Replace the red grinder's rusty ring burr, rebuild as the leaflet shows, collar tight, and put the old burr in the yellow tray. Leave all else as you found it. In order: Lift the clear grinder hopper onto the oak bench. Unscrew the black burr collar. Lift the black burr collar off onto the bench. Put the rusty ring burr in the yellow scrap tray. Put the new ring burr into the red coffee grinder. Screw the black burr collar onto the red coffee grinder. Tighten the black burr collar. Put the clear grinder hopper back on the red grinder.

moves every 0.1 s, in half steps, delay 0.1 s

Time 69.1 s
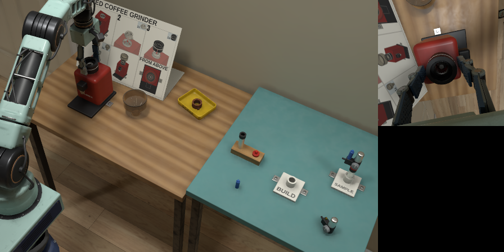C549 R424801584500600500466500406072e418701502

R500500500500388500500
R500500500500392500500
R500500500500392500500
R500502500498392500500
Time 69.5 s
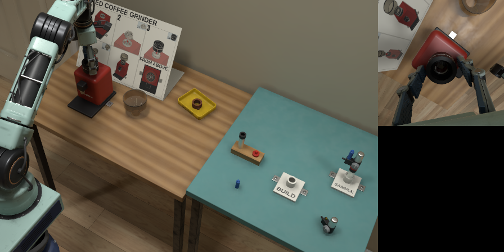C549 R424801584501600500548500412072e423702501

R500502500498392500500
R500500500500404502500
R500498498500428502500
R500500500500444500500
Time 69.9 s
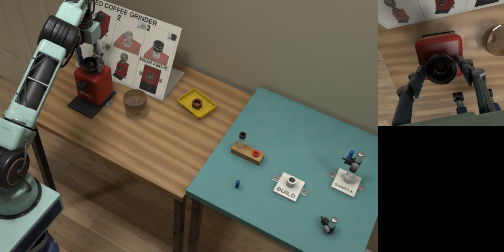C549 R424801584500600500595500469072e428704500

R498502500500448500500
R500502500500456500500e527516497
hold
R502500500500496500500
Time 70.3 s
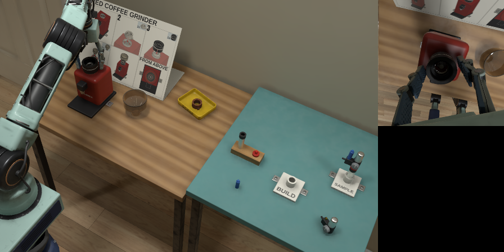C549 R424801584500600500600500503072e431706500

hold
hold
R502500500500500500460
R500500500500500500460
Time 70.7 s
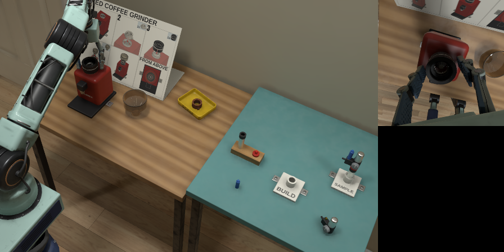C549 R424801584501600500600499503072e432707500

R500500500500500500460
R500500500500500500460
R500500500500500500490
R500500500500500500490
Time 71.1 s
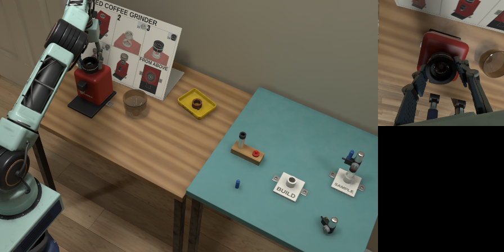C549 R424801584500600500600500504058e432707500

R500500500500516500490
R500500500500558500500
R500500500500592500500
R500500500500604500500
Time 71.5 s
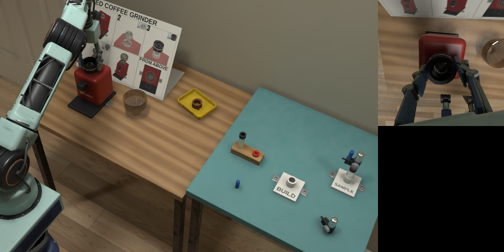C549 R424801584500600500597500474058e431706500

R500500500500604500500
R500500500500604500500
R500500500500604500500
R500500500500606498500
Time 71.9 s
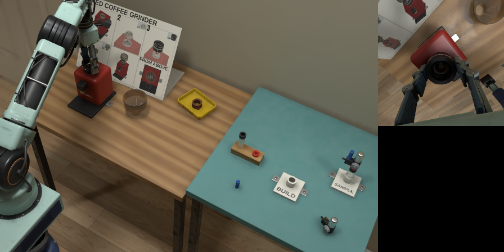C549 R424802584500600499550500413058e427704501

R500500500500606498500
R500500500500604498500
R500500500500604498500
R500500500500606498500
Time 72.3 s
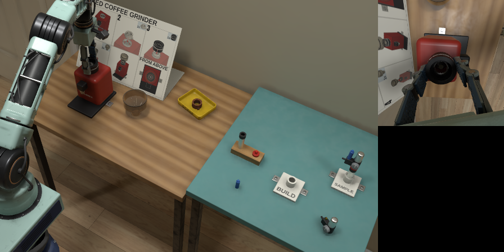C549 R424802584500600499473499404058e422702501

R500500502500606498500
R500500502500606498500
R502500502500606498500
R502500502500606498500
